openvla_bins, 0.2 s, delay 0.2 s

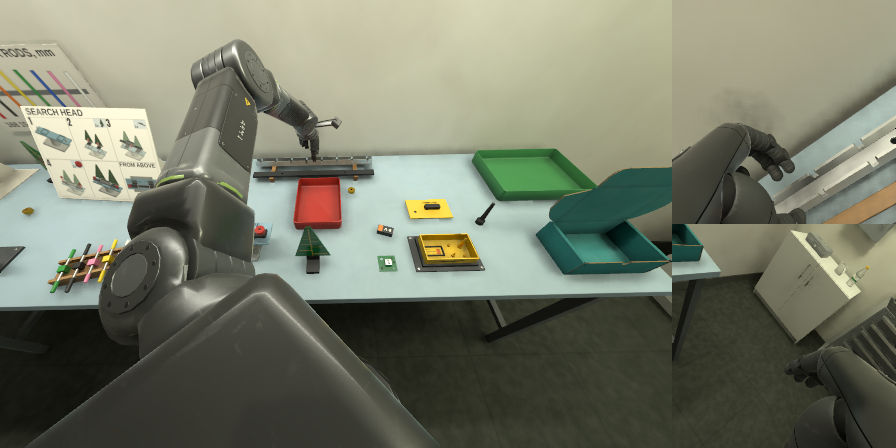R 558 359 76, 1 62 79, 92 -31 23, 96, tips 15 -12 123, 21 106 124, 4 106 125, -13 107 122, -28 104 102. L -83 -270 873, 1 63 78, 2 78 -63, 35, tips 15 -22 124, 24 -72 125, 6 -72 125, -10 -40 66, -21 -39 60. Base. Head 45 50. Camera 570, -2 -63 -78

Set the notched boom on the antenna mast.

127 129 130 128 128 128 255 128 128 128 128 128 128 128 128 128 128 128 128 128 128 128 127 129 130 128 128 128 95 128 128 128 128 128 128 128 128 128 128 128 128 128 128 128 128 128 128 128 128
